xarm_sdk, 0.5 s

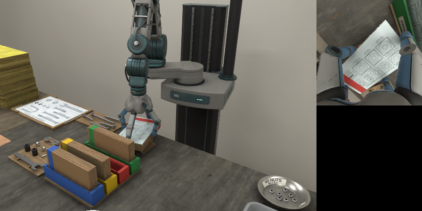R 409 -83 67, 0 0 -100, 6 -100 0, 105, tips 0 -61 157, 109 0 149, 0 64 157, -110 0 149. Base. Camera 1273 377 620, -83 -36 -41, -40 91 1
arm.set_servo_cartesian([409.1, -82.5, 66.6, 179.8, 0.2, 3.6])
arm.set_gripper_position(557)
arm.move_thumb(0.0, -60.6, 157.0)
arm.move_index(109.0, 0.0, 149.3)
arm.move_middle(0.0, 63.6, 157.2)
arm.move_ring(-110.0, 0.0, 148.7)
base.move(0.0, 0.0, 0.0)

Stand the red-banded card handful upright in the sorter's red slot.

arm.set_servo_cartesian([407.4, -80.8, 55.4, 179.7, 0.1, -11.1])
arm.set_gripper_position(480)
arm.move_thumb(0.0, -33.5, 152.4)
arm.move_index(102.6, 0.0, 153.1)
arm.move_middle(0.0, 21.0, 148.2)
arm.move_ring(-104.0, 0.0, 152.2)
base.move(0.1, 0.0, 0.0)
